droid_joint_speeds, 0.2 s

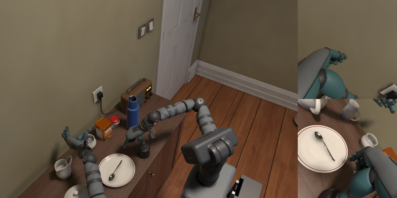R joints 109 50 -102 109 90 -55 26, 461 -97 108, -6 2 -100, 81 59 -3, 66, tips 16 -9 124, 15 100 126, 6 43 74, -10 40 65, -22 40 58. L joints 87 29 -83 68 37 -22 130, 709 40 220, 48 -84 -24, -87 -50 0, 96, tips 15 12 123, 21 -106 124, 4 -106 125, -13 -107 122, -27 -101 104. Torso joints 663. Camera 39 518 1145, 36 -64 -68, -85 -52 4

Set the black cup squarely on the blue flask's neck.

[0.22, 0.69, 0.03, 0.28, 0.60, -0.06, -1.24, 0.30, 0.000, 0.000, 0.000, 0.000, 0.000, 0.000, 0.000, 0.000, 0.000, 0.000, 0.000, 0.000, 0.004, -0.004, 0.005, 0.00, 0.00, 0.00, -0.01, 0.01, 0.00, 0.00, 0.00, 0.000, 0.000, 0.000, 0.000, 0.000, 0.000, 0.000, 0.000, 0.000, 0.000, 0.000, 0.000, 0.000, 0.000, 0.000, 0.000]
